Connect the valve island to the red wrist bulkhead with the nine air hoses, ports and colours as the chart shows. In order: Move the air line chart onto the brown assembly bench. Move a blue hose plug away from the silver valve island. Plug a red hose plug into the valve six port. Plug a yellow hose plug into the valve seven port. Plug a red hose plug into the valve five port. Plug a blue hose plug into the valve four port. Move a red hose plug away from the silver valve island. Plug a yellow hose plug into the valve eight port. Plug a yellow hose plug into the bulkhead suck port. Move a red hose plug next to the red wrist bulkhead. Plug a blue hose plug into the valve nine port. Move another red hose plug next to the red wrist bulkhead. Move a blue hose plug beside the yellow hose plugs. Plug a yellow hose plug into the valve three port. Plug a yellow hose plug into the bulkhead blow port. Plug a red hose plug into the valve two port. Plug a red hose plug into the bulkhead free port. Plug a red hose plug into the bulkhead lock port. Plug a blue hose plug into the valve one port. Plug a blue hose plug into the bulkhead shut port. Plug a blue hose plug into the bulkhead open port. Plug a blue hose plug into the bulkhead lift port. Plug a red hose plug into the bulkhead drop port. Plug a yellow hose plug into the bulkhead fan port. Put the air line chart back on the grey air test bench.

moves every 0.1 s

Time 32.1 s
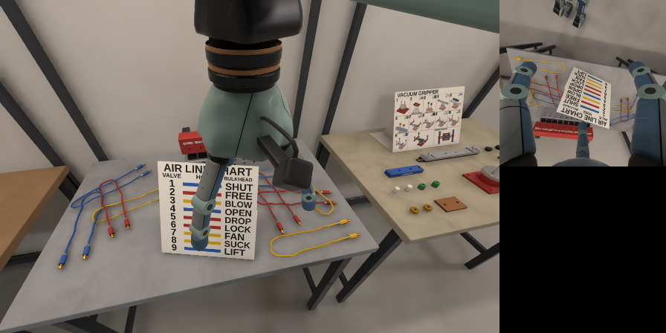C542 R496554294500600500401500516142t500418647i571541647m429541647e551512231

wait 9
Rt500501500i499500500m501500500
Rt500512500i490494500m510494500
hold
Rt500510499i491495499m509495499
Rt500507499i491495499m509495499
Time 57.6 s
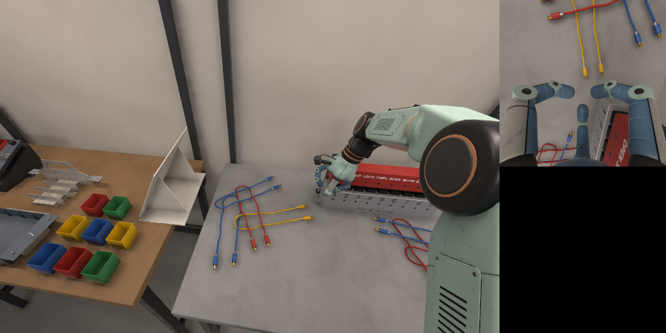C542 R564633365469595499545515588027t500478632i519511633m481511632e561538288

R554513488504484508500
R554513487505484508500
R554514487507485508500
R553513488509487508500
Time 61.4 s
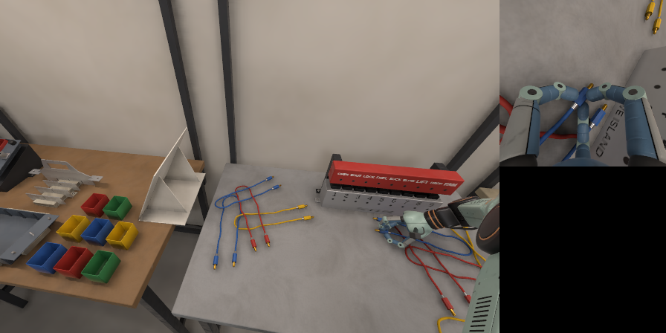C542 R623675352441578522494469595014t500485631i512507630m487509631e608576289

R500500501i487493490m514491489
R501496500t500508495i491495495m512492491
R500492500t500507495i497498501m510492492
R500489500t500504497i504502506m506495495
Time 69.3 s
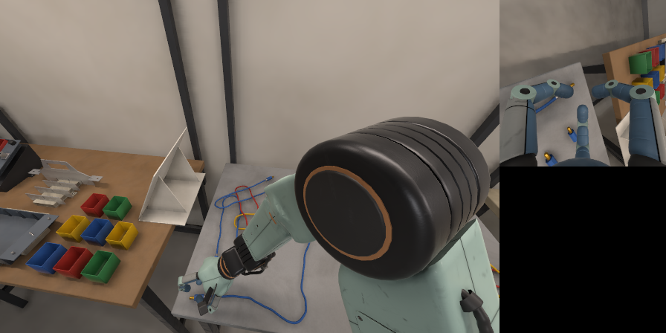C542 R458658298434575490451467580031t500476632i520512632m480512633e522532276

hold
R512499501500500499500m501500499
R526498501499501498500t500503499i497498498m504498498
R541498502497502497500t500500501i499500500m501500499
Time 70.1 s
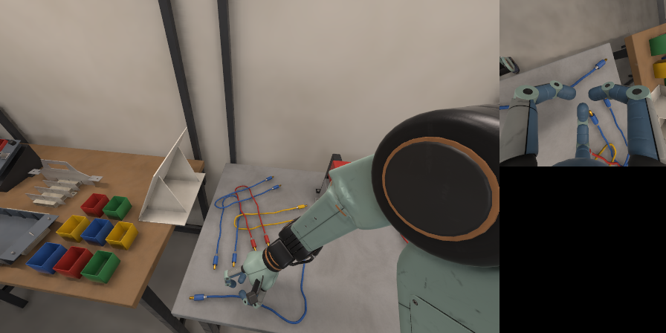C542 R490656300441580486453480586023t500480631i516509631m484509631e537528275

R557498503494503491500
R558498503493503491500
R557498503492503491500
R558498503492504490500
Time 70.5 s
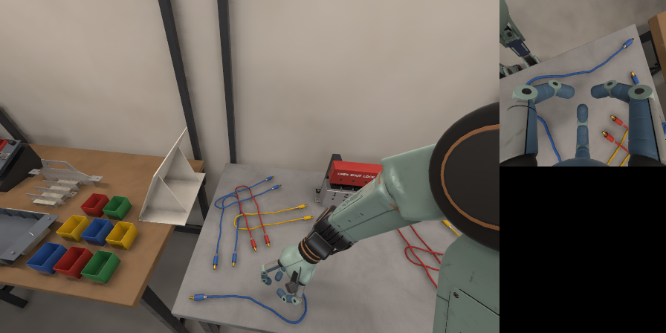C542 R516655300450585480456495590028t500478633i519511633m481511632e548526273

R557498504492504489500
R557498504491504489500
R557498503491504489500
R557498503491504489500
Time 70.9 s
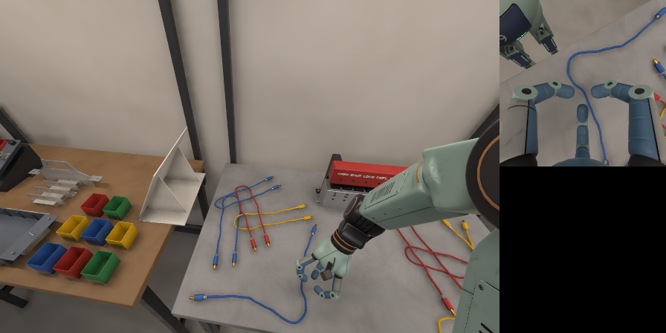C542 R542654301461588472463513592028t500478633i519511633m481511632e556526273

R558499504491504489500
R556499504491504489500
R558498504491504489500
R558498504491504489500
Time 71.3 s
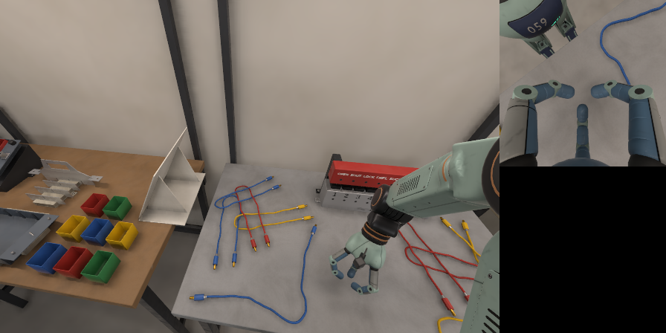C542 R567653302472588463472530591028t500478633i519511633m481511632e564529275

R558499504492504489500
R558499503492504489500
R557499503491504489500
R557499504492503490500
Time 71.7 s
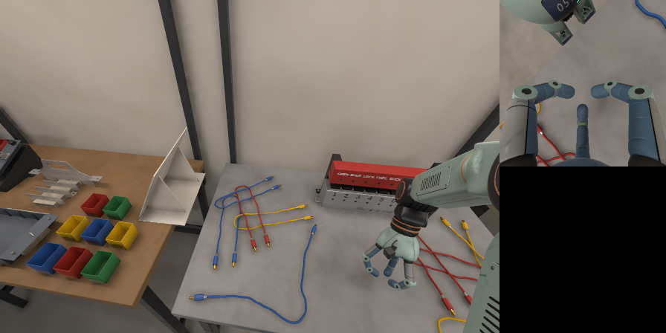C542 R592653303482586453483544588028t500478633i519511633m481511632e573535280

R558498504492503490500
R558498504493503490500
R558499504493503491500
R558500503493503492500
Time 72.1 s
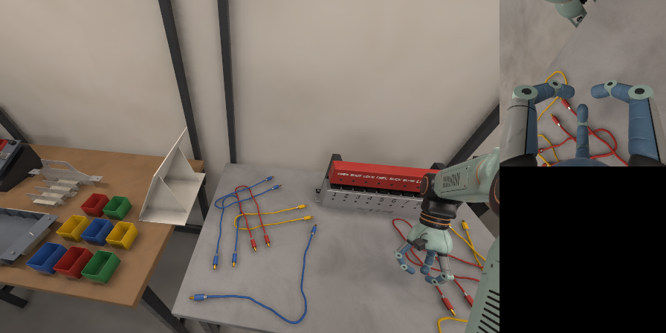C542 R615652303489583446493554584028t500478633i519511633m481511632e584543284

R557503502494502492500
R555509499495502493500
R546517496495502494500
R528523494496501495500
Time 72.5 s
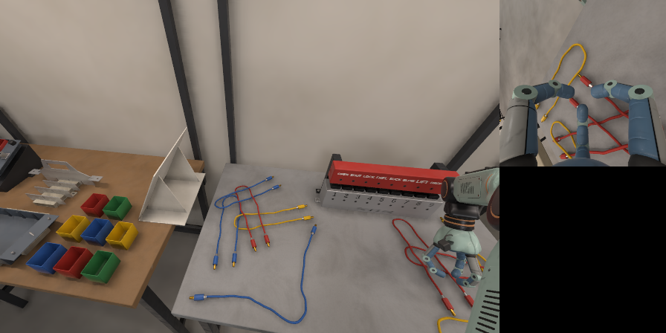C542 R640656302494578438502562578028t500478633i519511633m481511632e595556287

R509525493498500496500
R500516495
hold
hold
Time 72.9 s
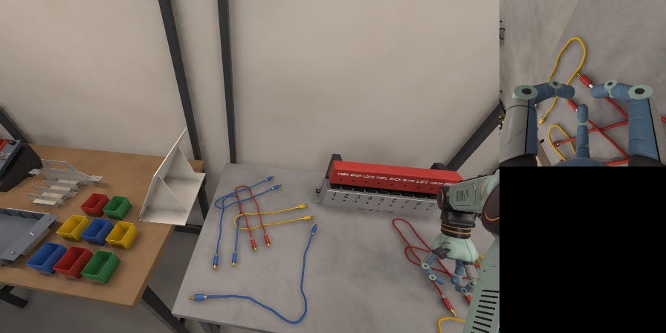C542 R641662300497578437504563578028t500478633i519511633m481511632e597559288

hold
R499506494500499500500
R498511487500497500500
R498515484500496500500
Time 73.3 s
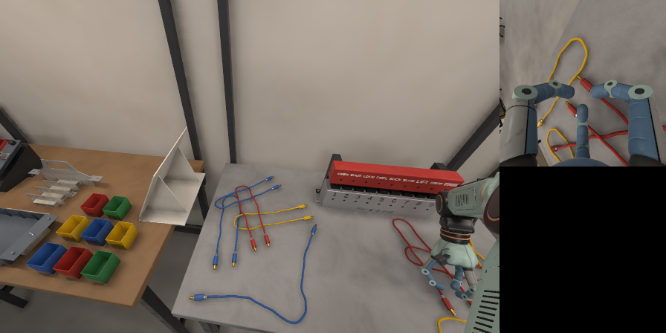C542 R640664297498578437502563578028t500478633i519511633m481511632e597559288

R498517484500496500500
R499520488500496500500
R500521493
R500517497
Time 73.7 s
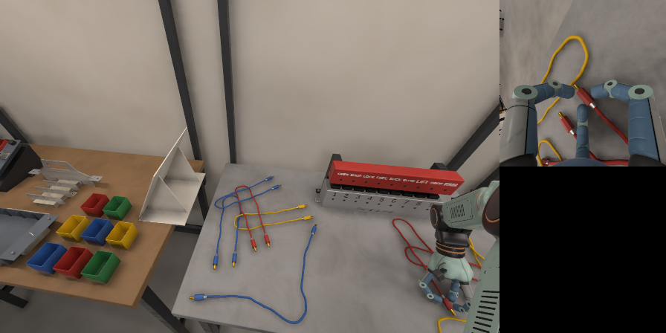C542 R640674292501578437498563578028t500478633i519511633m481511632e599561288

R500510499
R499505499
Rm500502501
Ri500503501
Rm501503501
hold
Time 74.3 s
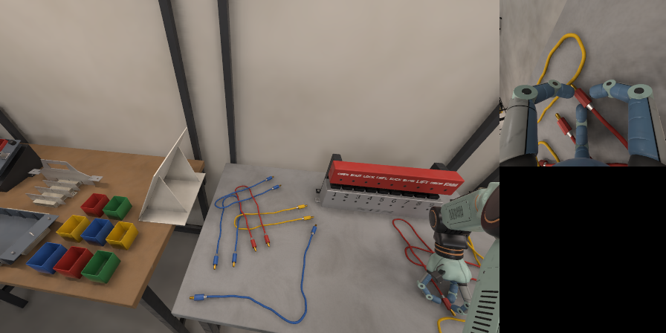C542 R640675292501578438498562578027t500478633i519509632m481509632e599561289

Ri500504501m501504501
Rt500505500i496500501m505500501
R501503499
R503504499t500505500i496499501m505499500
R502505499t500500499i499501500m502501500
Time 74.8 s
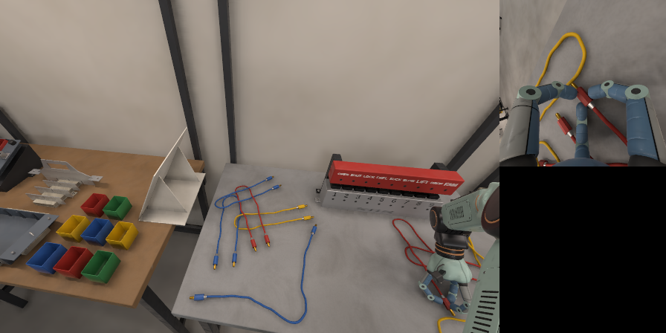C542 R640675292501578438498562578019t500483633i516507632m484507633e599562289

R501507498t500503498i495499497m505499497
R500507498
hold
R500503498
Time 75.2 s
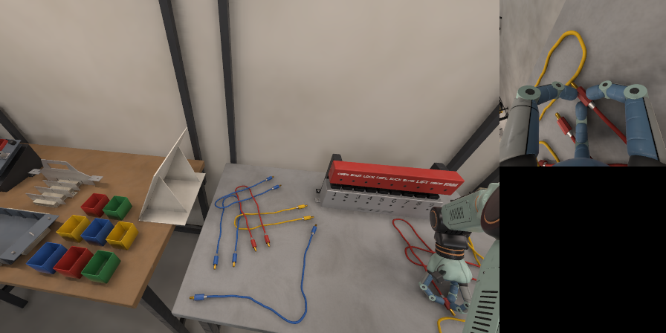C542 R641675292501578438498562578016t500483631i515506631m486506631e600562289

R500500498
R500496499i496500499
R500491499i495499498m504499498
R500486500t500502499m505499498
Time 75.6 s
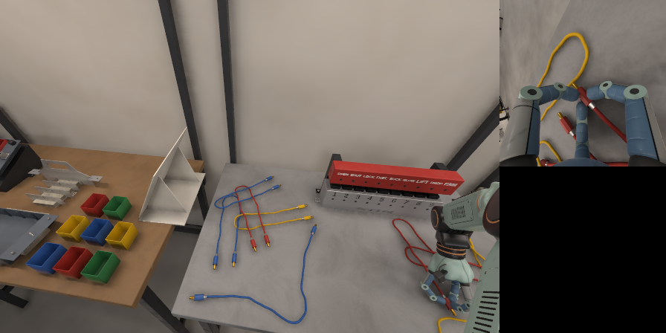C542 R640674292501578438498563578015t500485631i515507631m486507631e599561288

R500485500i494498497m506498497
R500491500t500502499i493498497
Rt500502499i492498496m507497496
Ri492497495m508497495
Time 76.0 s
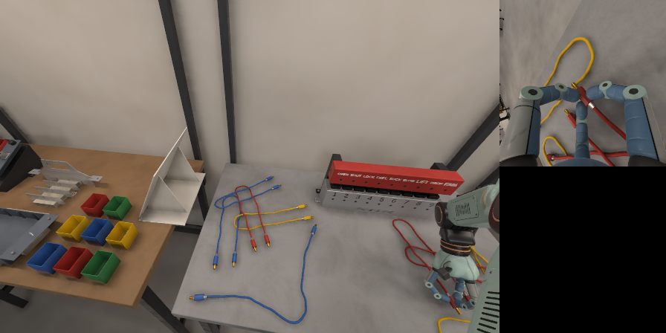C542 R640669291501578437498563578013t500487630i514506632m486506631e598558287

Rt500502499i491497494m509497494
Rt500502499i490497494m510497494
Ri491498494m509498494
Rt500500501m509498495
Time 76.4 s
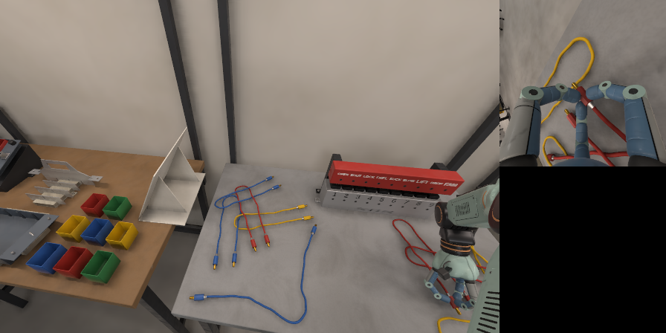C542 R640669291501578437498563578013t500488629i514506632m486506631e598558287

R499500500t500501501i490497494m510497494
R494498499500505500500t500503499i487496491m513496491
R488497498500511500500i486496490m514495490
R481495496500518499500t500504498i486495490
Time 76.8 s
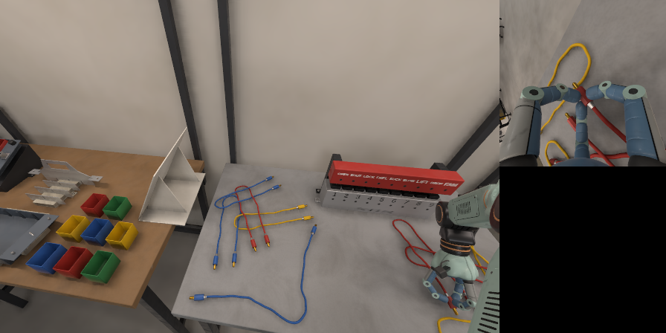C542 R638668291496578437504563578012t500488629i514506632m486506631e598558287

R475493494500523499500t500503498
R471492494499526499500t500502499i486496490m514496490
R469493495499527499500
R468493499499526499500t500501500
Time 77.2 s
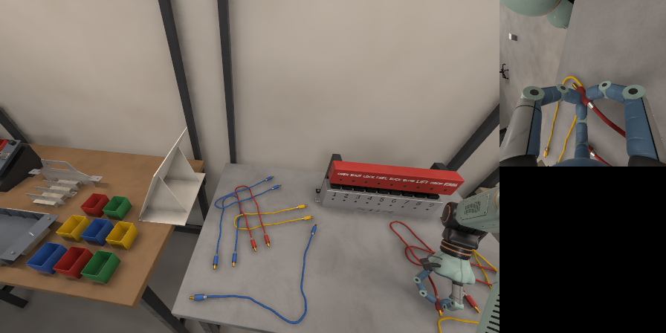C542 R625665289476578442534563570011t500489628i514506631m486506631e598554284

R466494502499526499500t500501501
R465495507498526499500
R462495511498526499500m515496490
R461496516497526499500i485497490
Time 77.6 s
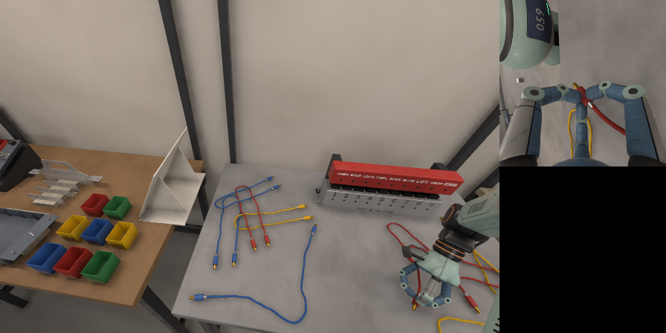C542 R609663292457577453559563550012t500489629i514505632m486506631e595549282

R460497521497526499500m514497490
R461498524496526499500t500500501i486498490
R462498526496526499500
R466499528496525500500i486498491
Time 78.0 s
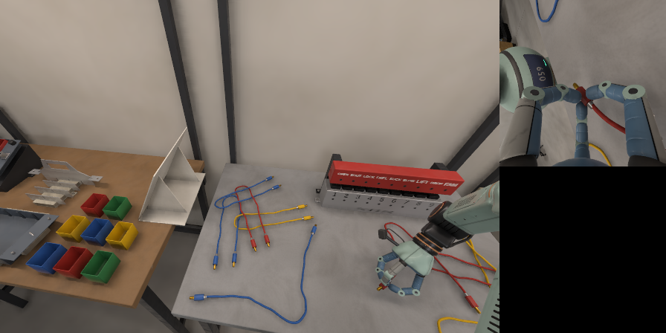C542 R591662303444576467574564520012t500489629i515505632m486506631e590547283

R469499530496526500500i486499491
R475499531496526500500t500499501m514497491
R480499531496526501500m513498491
R485499531497526502500
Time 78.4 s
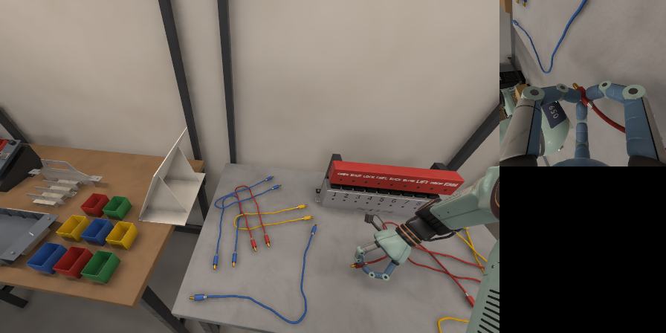C542 R580661317435574485576564486012t500488630i515506632m486506631e587547285

R490499532497526502500i486499490m514497490
R494499533496526502500
R498499534496526502500i485499490
R505499535497526503500
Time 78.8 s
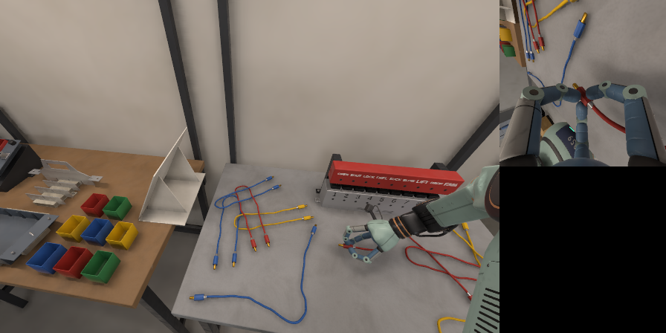C542 R577661332431572507562564455012t500488630i515506631m486506631e587547286

R513499535497526503500m515497490
R525498530497525504500
R536498525497525505500
R543499519497525506500t500500501
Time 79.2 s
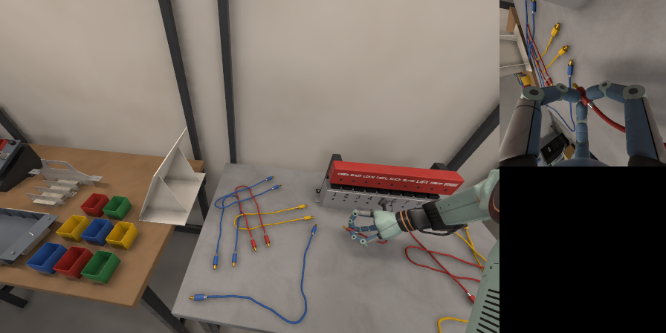C542 R587660346433569529536564432012t500488630i515506631m486506631e592551286

R545499514497526506500
R543499509497526506500
R540498506499525506500m514498490
R538499503499525506500
